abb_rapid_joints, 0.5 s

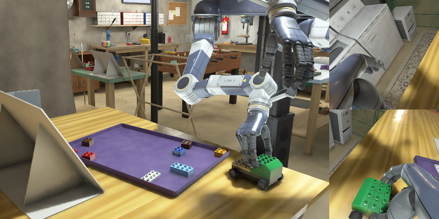R joints -40 47 -62 75 2 -82 99, 299 302 1038, -3 34 -94, 99 12 1, 62, tips 15 8 124, 24 84 125, 7 85 125, -10 43 56, -22 42 51. L joints 82 97 -64 116 69 -108 96, 406 402 1299, 15 -7 -99, -39 -92 1, 96, tips 15 12 123, 21 -106 124, 4 -106 125, -13 -107 122, -28 -104 102. Torso joints 751. Base. Camera 1008 854 1426, -54 -80 -27, -83 56 1
T_ROB_R: MoveAbsJ [-39.8,47.1,-62.5,75.1,2.0,-82.4,99.1], vmax, fine, tool0;
T_ROB_R: g_MoveTo 61.8;
T_ROB_R: Set_thumb [15.0,7.7,124.0];
T_ROB_R: Set_index [24.4,84.5,125.1];
T_ROB_R: Set_middle [7.0,84.7,124.8];
T_ROB_R: Set_ring [-9.8,43.1,56.1];
T_ROB_R: Set_little [-21.7,41.9,50.5];
T_ROB_L: MoveAbsJ [81.6,97.2,-63.8,115.5,68.8,-107.9,95.7], vmax, fine, tool0;
T_ROB_L: g_MoveTo 96.0;
T_ROB_L: Set_thumb [15.0,12.0,123.1];
T_ROB_L: Set_index [21.1,-105.7,124.2];
T_ROB_L: Set_middle [4.0,-106.2,125.3];
T_ROB_L: Set_ring [-12.5,-106.9,121.6];
T_ROB_L: Set_little [-28.2,-104.4,102.2];
Set_torso [751.4];
Set_base [0.0,0.0,0.0];

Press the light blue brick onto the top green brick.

T_ROB_R: MoveAbsJ [-40.3,49.9,-59.3,78.3,2.9,-89.9,99.0], vmax, fine, tool0;
T_ROB_R: g_MoveTo 74.5;
T_ROB_R: Set_thumb [14.7,1.7,124.1];
T_ROB_R: Set_index [23.8,91.2,125.1];
T_ROB_R: Set_middle [7.0,90.5,124.8];
T_ROB_R: Set_ring [-9.8,40.6,62.7];
T_ROB_R: Set_little [-20.8,39.4,57.3];
T_ROB_L: MoveAbsJ [81.5,97.2,-63.8,115.6,68.8,-107.9,95.7], vmax, fine, tool0;
Set_base [0.0,0.1,0.0];
